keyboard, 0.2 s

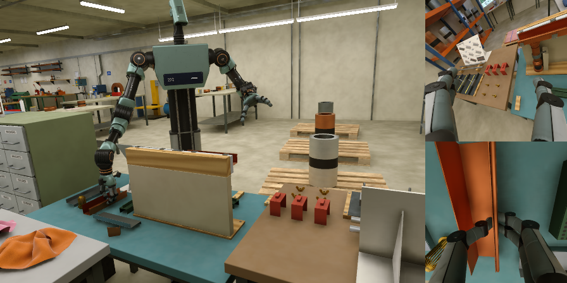R -555 586 1322, -5 100 4, 87 7 -48, 0, tips 0 -10 143, 12 4 144, -12 3 145. L 193 187 1353, 4 39 -92, -84 52 18, 126, tips 0 75 145, 12 -74 147, -12 -74 147. Base. Camera 614, -1 23 97, 100 6 0

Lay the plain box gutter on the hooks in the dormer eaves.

R> r1
